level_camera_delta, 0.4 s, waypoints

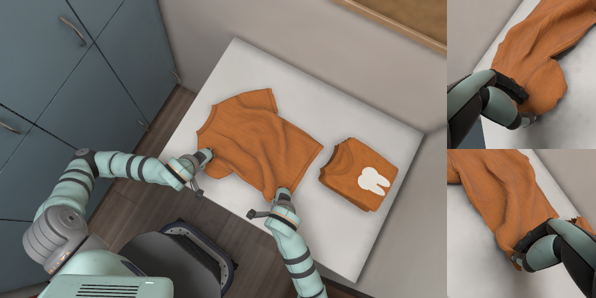R 157 1101 97, -9 98 -15, 40 17 90, 0, tips 14 35 103, 17 47 105, 3 45 104. L -58 1113 221, -2 100 -3, -62 -3 -79, 24, tips 12 -21 104, 18 -57 106, 4 -58 106. Base. Camera 1146, 0 97 23, 100 0 0

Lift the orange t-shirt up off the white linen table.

R500500500t503527485i500480489m501491495 L501517500500500499501t500500500i500500500m500499500
